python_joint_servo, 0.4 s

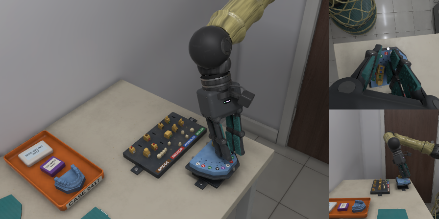R joints 124 56 61 119 -53 -72 -67, 591 -181 81, -18 33 -93, 87 49 0, 22. Torso joints 442. Base. Camera 687 355 635, 6 -77 -63, -100 -3 -6
arm.servo_j([2.171, 0.980, 1.066, 2.073, -0.925, -1.258, -1.172])
arm.gripper.move(0.022)
torso.move(0.442)
base.move(0.000, 0.000, 0.000)

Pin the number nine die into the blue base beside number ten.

arm.servo_j([2.210, 0.986, 1.066, 2.055, -0.901, -1.273, -1.123])
